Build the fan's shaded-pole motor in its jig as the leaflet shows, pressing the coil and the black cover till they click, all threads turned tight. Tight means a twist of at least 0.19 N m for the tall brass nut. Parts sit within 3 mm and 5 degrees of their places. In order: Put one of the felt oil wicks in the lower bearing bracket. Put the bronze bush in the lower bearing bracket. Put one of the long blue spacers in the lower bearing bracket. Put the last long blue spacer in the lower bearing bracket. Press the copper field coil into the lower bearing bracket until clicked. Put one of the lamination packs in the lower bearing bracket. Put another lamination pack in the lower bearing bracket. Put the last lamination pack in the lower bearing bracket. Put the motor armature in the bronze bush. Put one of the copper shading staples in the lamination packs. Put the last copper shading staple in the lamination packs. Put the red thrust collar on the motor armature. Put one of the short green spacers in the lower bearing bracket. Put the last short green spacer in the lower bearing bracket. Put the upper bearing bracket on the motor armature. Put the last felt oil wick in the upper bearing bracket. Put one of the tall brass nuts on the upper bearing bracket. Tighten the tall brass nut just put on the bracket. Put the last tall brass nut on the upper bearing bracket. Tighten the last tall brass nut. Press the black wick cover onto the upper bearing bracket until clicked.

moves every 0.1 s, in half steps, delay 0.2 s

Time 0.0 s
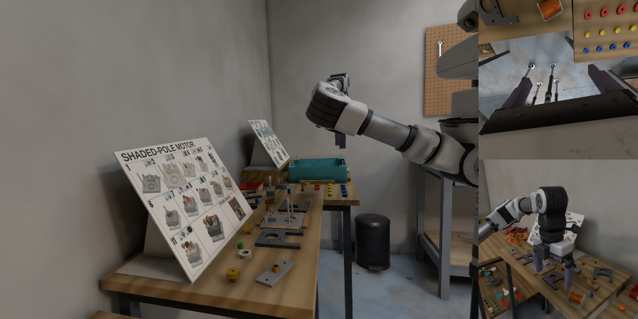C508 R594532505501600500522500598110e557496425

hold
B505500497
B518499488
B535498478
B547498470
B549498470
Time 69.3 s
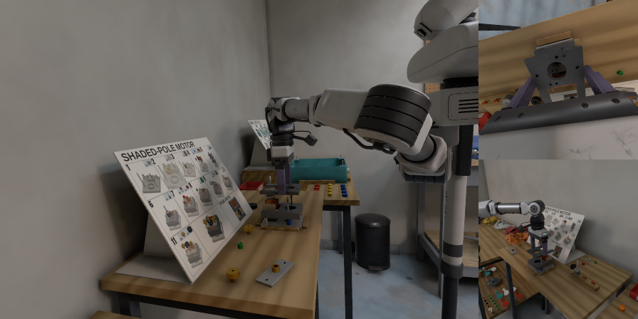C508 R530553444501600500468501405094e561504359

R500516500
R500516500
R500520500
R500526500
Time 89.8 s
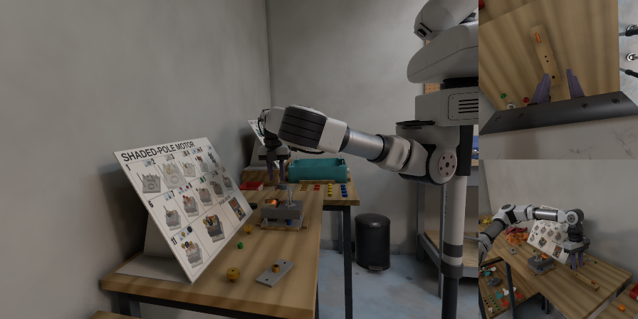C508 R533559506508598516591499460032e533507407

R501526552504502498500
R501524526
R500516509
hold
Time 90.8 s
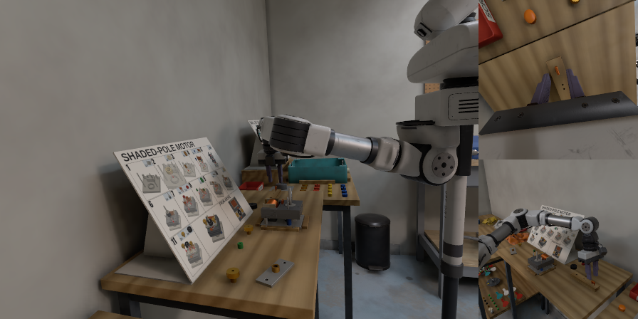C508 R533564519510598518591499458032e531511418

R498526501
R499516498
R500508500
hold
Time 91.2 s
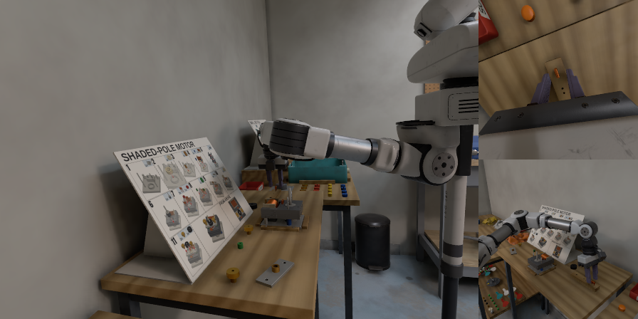C508 R533570519509598519591499459032e530513417

hold
R500500500500500500468
hold
hold
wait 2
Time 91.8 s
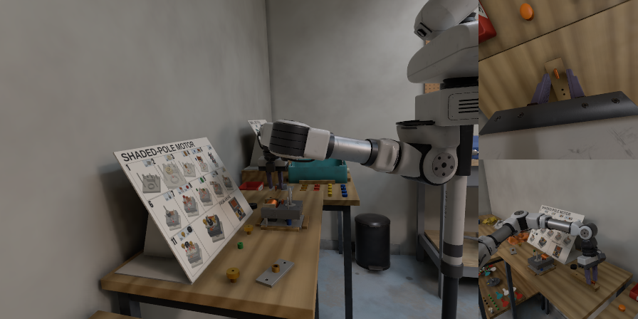C508 R533571519509598519591499459032e530514417

hold
hold
hold
hold
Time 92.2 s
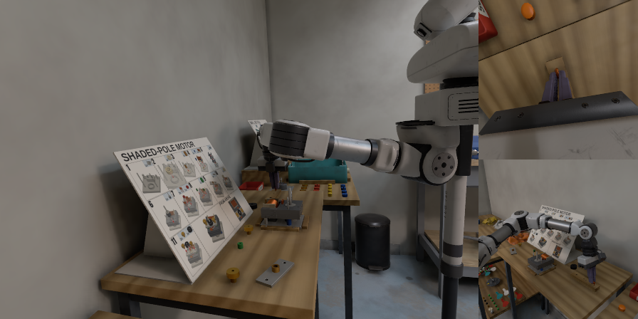C508 R533571519509598520591500459005e530513417

hold
R504486498
R504470498
R502456499
R499454498
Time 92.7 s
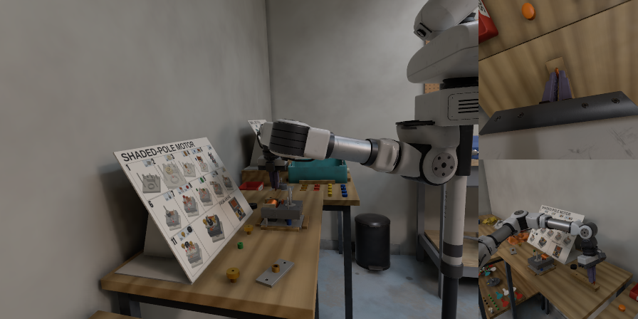C508 R533567519509598519591500459005e530512417

R496448486500498500500
R501446467
R514450433500496500500
R530462404500494500500e520484406
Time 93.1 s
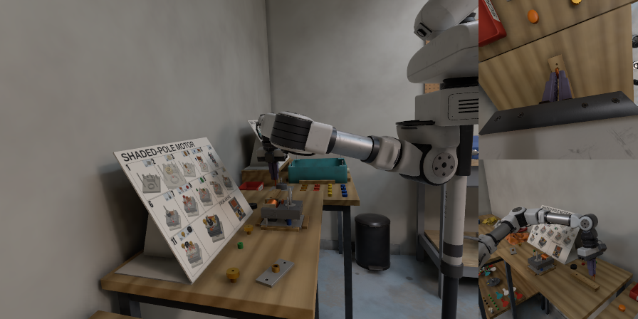C508 R533558516509598520592500460005e532507415

R538476383499492498500e528492385
R541486375499492498500e536498379
R539494369497492499500e545504375
R535498366497494499500
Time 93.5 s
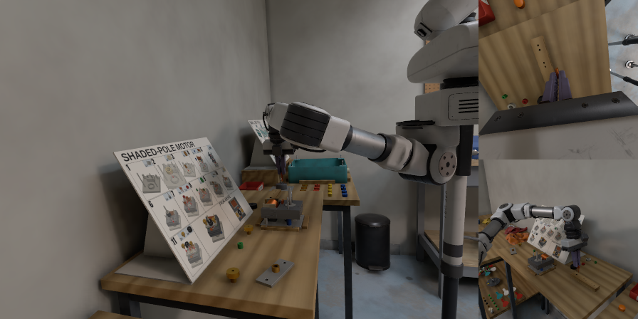C508 R540552492508598521594500465005e538505393

R528502365499496498500
R520502367499496498500
R510502364e581542381
R499502365e586548392
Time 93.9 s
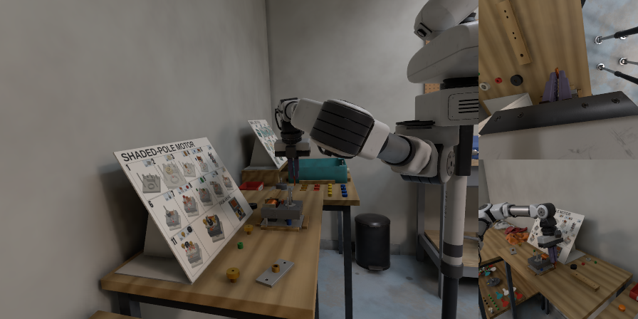C508 R545552469507598521595500468005e550508368

R486502375e580552410
R476500390
R467502416
R465506441
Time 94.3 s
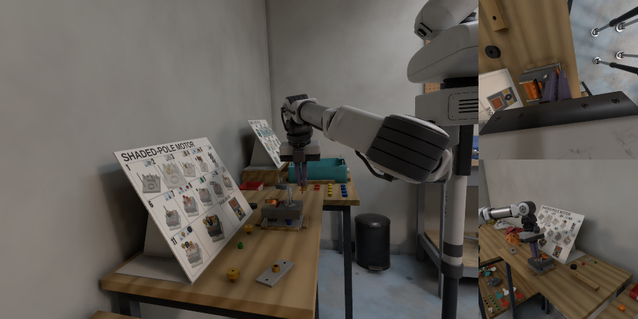C508 R542552442507598521595500468005e566518350

R476514469500500500500
R487520490
R496516500
hold
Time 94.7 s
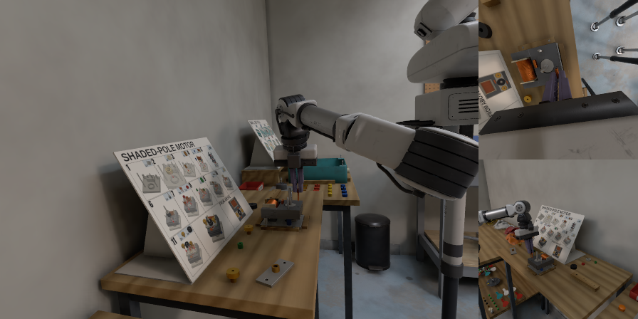C508 R538555437508597521595500468005e571522346

hold
hold
R501508502
R501514502
R500518500
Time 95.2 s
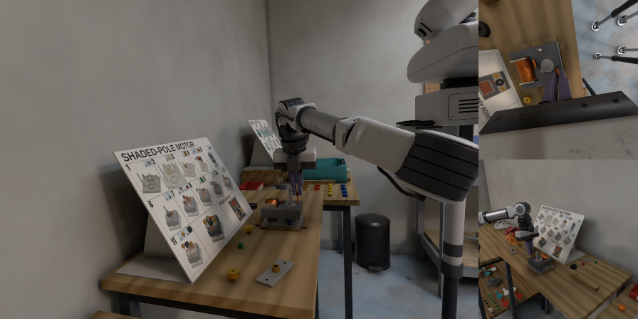C508 R538556437507598521595500468005e571522346

R499516498
R500522500
R500528500
R500526500
